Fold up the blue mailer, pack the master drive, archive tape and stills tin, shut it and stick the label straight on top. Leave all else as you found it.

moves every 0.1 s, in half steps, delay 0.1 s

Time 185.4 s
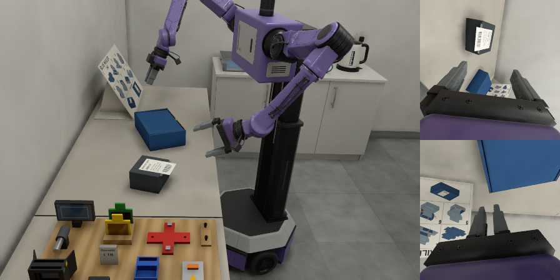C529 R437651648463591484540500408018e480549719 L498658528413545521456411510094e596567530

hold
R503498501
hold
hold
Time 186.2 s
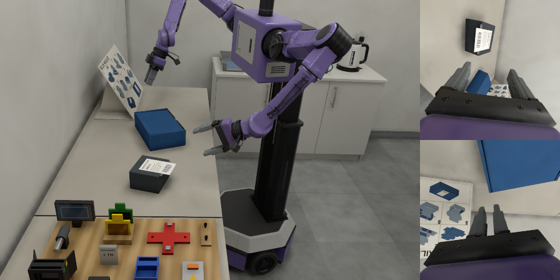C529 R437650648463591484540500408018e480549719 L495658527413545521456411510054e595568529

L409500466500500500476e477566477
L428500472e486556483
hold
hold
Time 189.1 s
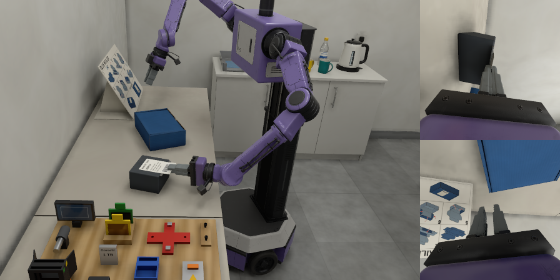C529 R437650648463591484540500408018e480549719 L472684525403508524492400502000e581619529

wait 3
L503496501
L504486499
L507472500
L511460498
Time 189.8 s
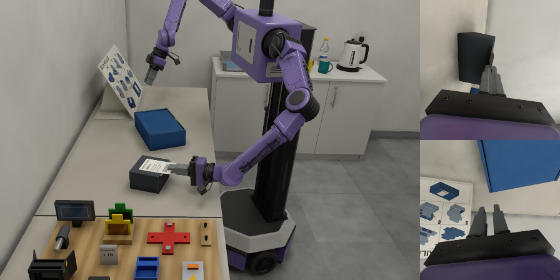C529 R437651648463591484540500408018e480549719 L472683525403508524492400502000e582618529

L515454497
L515450497
L515448497
L513444498
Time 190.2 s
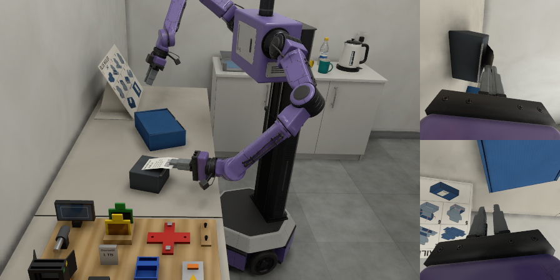C529 R437650648463591484540500408018e480549719 L474676525403509524492400502000e585611527

L511452498
L507466500500500500500
hold
hold
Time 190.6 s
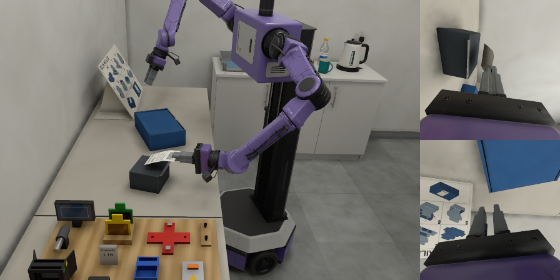C529 R437651648463591484540500408018e480549719 L475670524403509524492400502000e587606526

hold
hold
R507508475505500489512 L497498541500494500500
R516518453508500480500 L492498583500486500500
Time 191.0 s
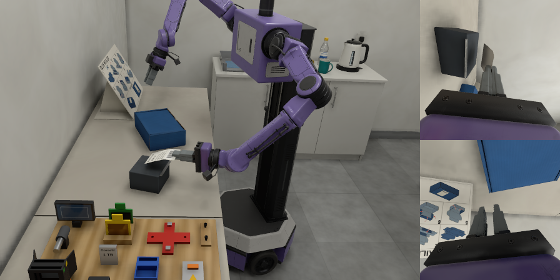C529 R437651648463591484540500408018e480549719 L476669524403509524492400502000e587606525

R523526431513500469500 L486498621502480499500
R525530423515500465500e469556427 L483498635501474497500
R526528421517498462500e470564424 L483496638501472497500
R528528420517498462500e475570420 L482496641501468497500
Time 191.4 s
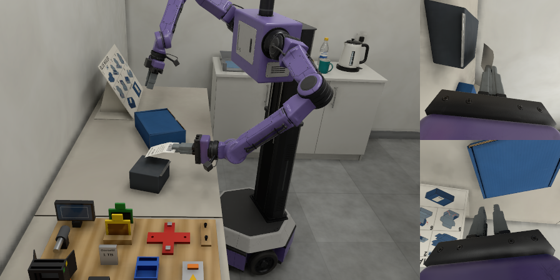C529 R439654639476597490540501408018e476556708 L473668541401508514492400501000e588607526

R528528420514498461500e481572416 L482498641501464497500
R529526422514500464500e489572413 L481498639499462496500
R523520441509500474500 L480500637499462496500
L477502637499464496500
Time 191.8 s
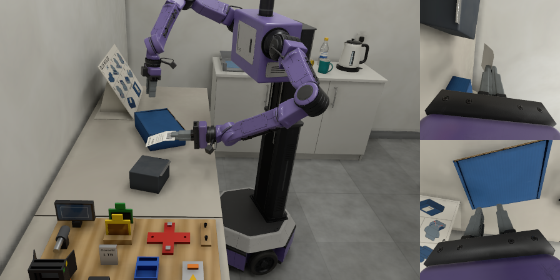C529 R443658627496600499540500409030e473566696 L470668562401509495491400499000e586620530

L478504638499468496500
L478502641499472496500
R500500500 L477502644499476496500e455632615
L476502642501476497500e457624631
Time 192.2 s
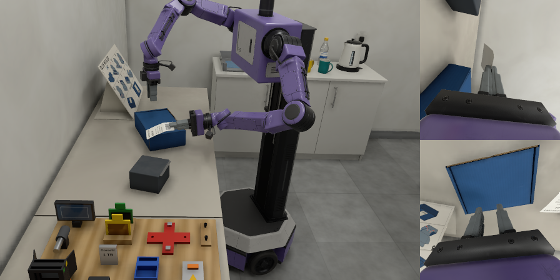C529 R445659624500600500541500409030e474568694 L468668580403511480490401497000e581635538

L476504642501478497500
L478502641500480500500
L478502646500484500500
L478502646500486500500
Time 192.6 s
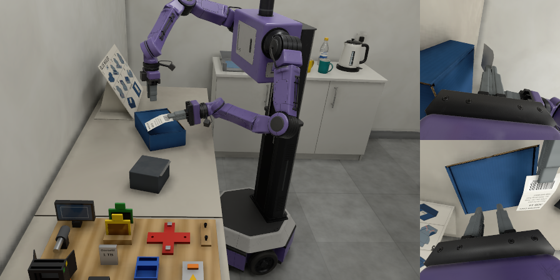C529 R445659624500600500541500409030e474568694 L464669601406512469489401496000e574653559

L477502647500488500500
L478502638500488500500
L485500605
L492500563
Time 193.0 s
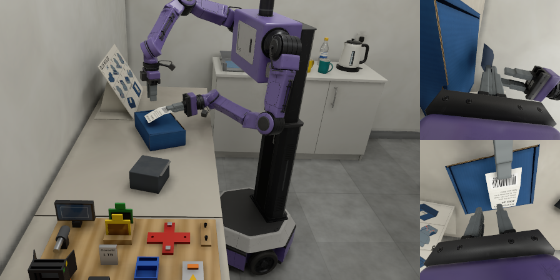C529 R445659624500600500541500409030e474568694 L460669625409512461489401495000e565661586

hold
hold
hold
hold
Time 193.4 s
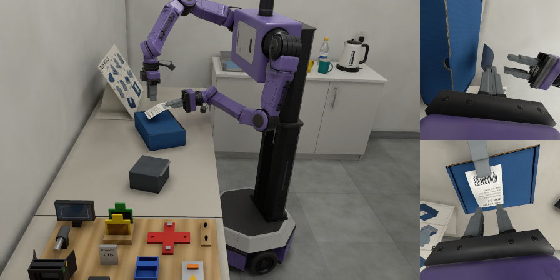C529 R445659624500600500541500409030e474568694 L460669630409512460489401495000e564662589

hold
hold
hold
R498500501
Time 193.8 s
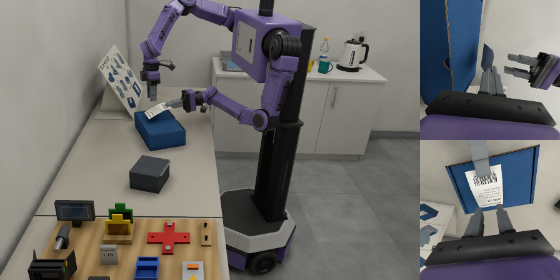C529 R445659624500600500541500409030e474568694 L460669630409512460489401495000e564662589

hold
R499500503
hold
hold
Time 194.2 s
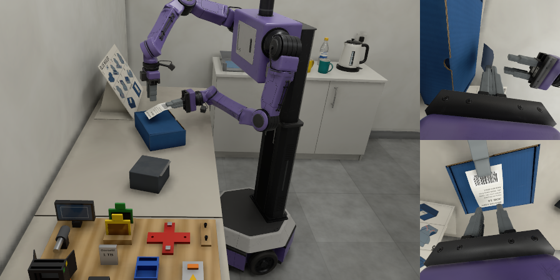C529 R444659624500600500541500409030e473568694 L460669630409512460489401495000e564662589

hold
R493528497 L498518497
R487556495 L495536496
R482582491 L495546496
R479592490 L495546496502502499500
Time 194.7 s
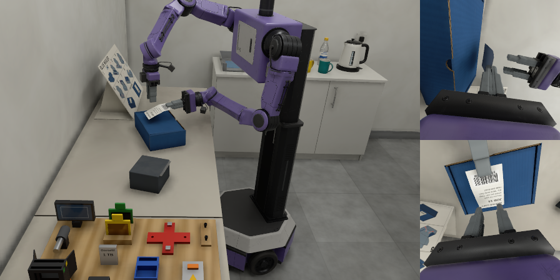C529 R443664624500600500540500409030e473572692 L459672630409511460489401495000e564662589

R484592491e495568475 L499540498
R489586495500500500500e496566481 L500532500
R496572498 L501522502
R497558499 L501512502
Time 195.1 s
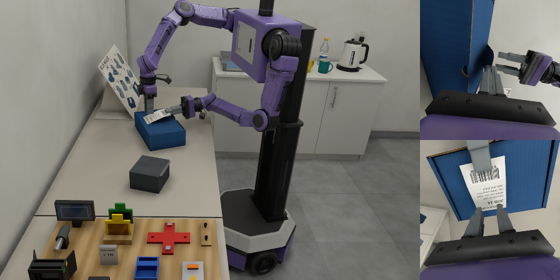C529 R441677622500600500541500409030e472582688 L459678630409512461489401495000e564662589

R498546501
R500538500
R502526499
hold
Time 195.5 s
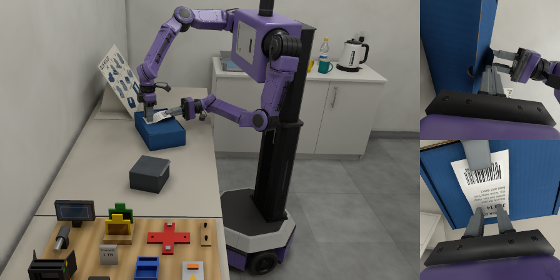C529 R441684622500600500541500409030e472586687 L459679630409512461489401495000e564662589

hold
hold
L500500500500500500512
hold
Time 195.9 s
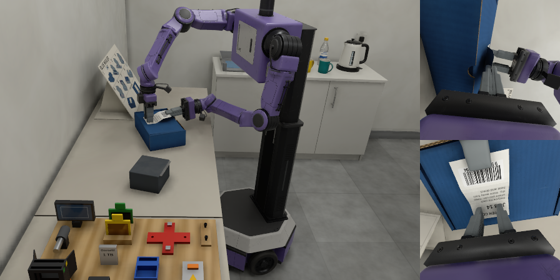C529 R441684622499600500540500409030e472586687 L459679630409512461489401495002e564662589

hold
hold
L503500501
L525500512e513502501
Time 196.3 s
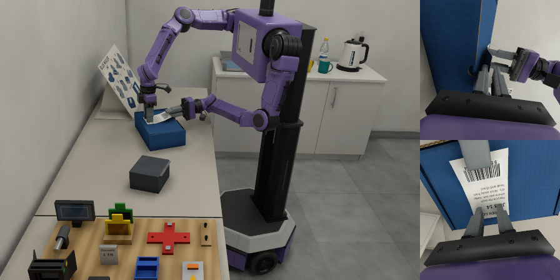C529 R441684622499600500540500409030e473586687 L459679630409512461489401495012e564662589

L552500523e527504504
L566502530
L564504526
L546512522498498501500
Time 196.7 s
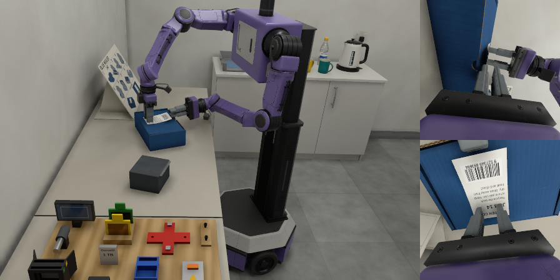C529 R441684622499600500540500409030e473586687 L466679633409512461489401495012e569662589

L526520514499498503500
L510534508498498504500
R503512501 L498544501499498506500
R515512507 L491540497498500504500
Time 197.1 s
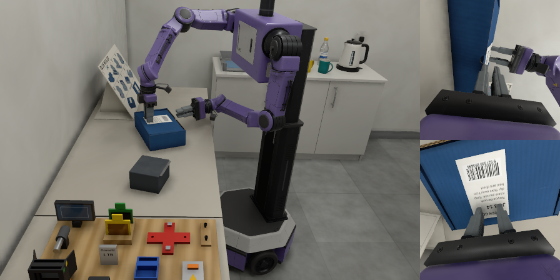C529 R441684622499600500540500409030e472586687 L471682635409511460490401496012e571663591

R528514512 L484528494
R542514519 L484514494498500501500
R552514523
R556514525e495482518
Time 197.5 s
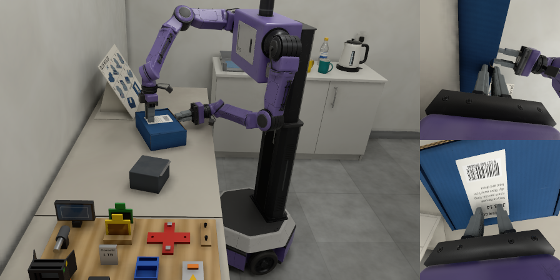C529 R443684623498600499540500409030e472582688 L470686635409509460492400496013e569663592

R557514526
R557514526
R560514527
R560514527
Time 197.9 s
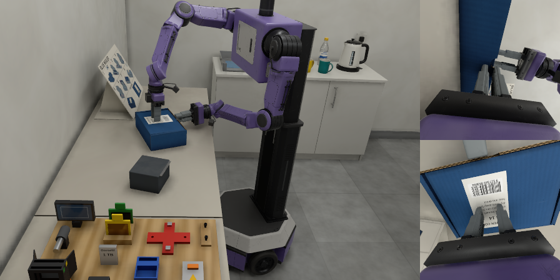C529 R450684626498600499541500409030e472578691 L470687635409509460492400497012e569662592

R562514528
R560514527
R557514526
R546514522
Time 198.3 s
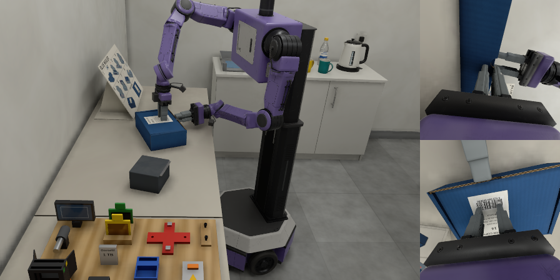C529 R456685629497600499541500409030e472575691 L470687635409509460492400497012e569662592

Re497502507
hold
R512512507
hold
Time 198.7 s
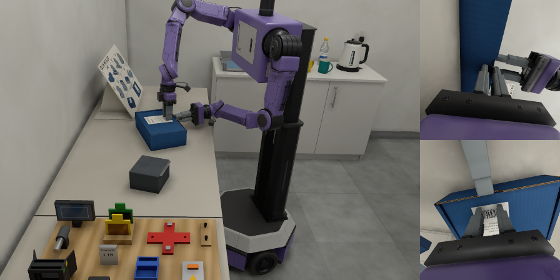C529 R461685631498600499541500409030e473573692 L470687635409509460492400497012e569662592

hold
R507482507 L495500496500500500528
R506450513 L496498498
R501422526 L508494502
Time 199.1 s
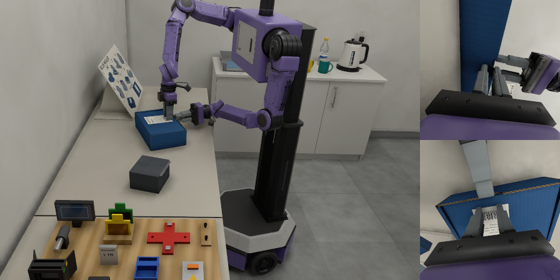C529 R462683632499600500541500409030e473572693 L469687635409509460492400497040e569662592

R494404541e507434563 L526488506
R491398564e509432584 L542478501
R488392581e515428604 L547466487
R484388593e523428615 L551450468
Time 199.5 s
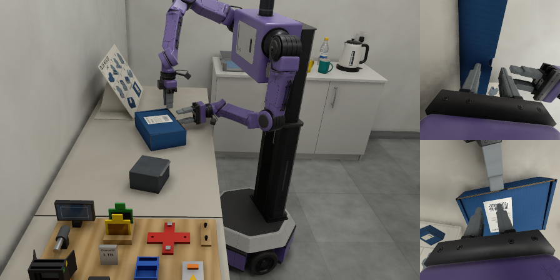C529 R461671638500600500541500409030e473564700 L473685635409509460492400497040e571663592

R484390593e527436614 L554434448
R488418571 L558422436
L559420433
R498480518 L544438448
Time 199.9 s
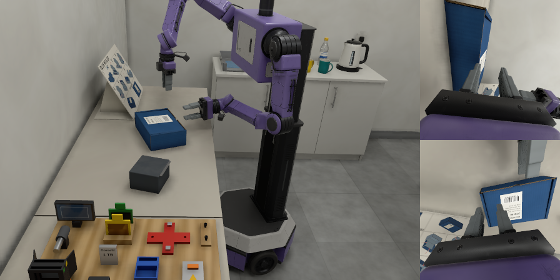C529 R459655651500600499541499409030e478553719 L482674627409509460492400496040e581661581

hold
hold
hold
hold
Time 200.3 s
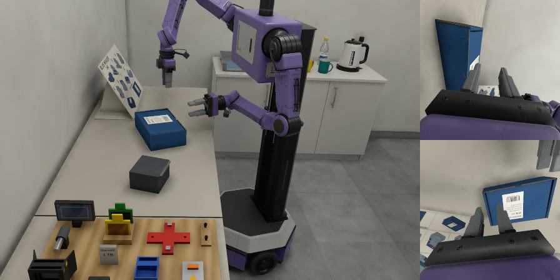C529 R458654652500600500541500409030e478553719 L485669623409509460492400496040e584660576

hold
hold
hold
hold
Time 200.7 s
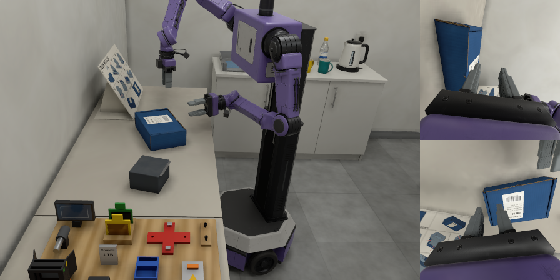C529 R458654652500600500541500409030e478552719 L485669623409509460492400497040e584660576

hold
hold
hold
hold
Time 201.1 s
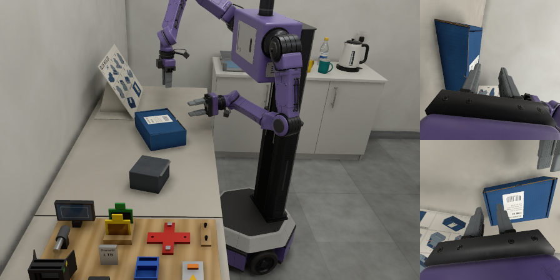C529 R458654652500600500541500409030e478553719 L485669623409509460492400497040e584660577

hold
hold
hold
hold
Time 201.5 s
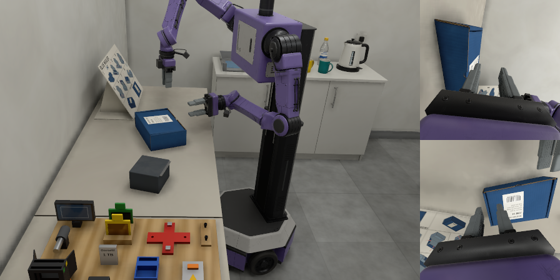C529 R458654652500600500541500409030e478553719 L485669623409509460492400497040e584660577

done
